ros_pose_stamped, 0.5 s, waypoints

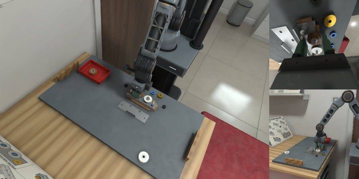R 455 59 53, 1 0 -100, -100 0 -1, 46. Camera 948 244 726, -57 -25 -78, -52 84 12
pose: {position: {x: 0.4548, y: 0.0588, z: 0.0527}, orientation: {x: -0.708, y: 0.706, z: 0.000, w: 0.003}}
gripper: {position: 0.0463}

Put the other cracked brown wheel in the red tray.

pose: {position: {x: 0.4547, y: 0.0590, z: 0.0409}, orientation: {x: -0.708, y: 0.706, z: -0.001, w: 0.004}}
gripper: {position: 0.0063}
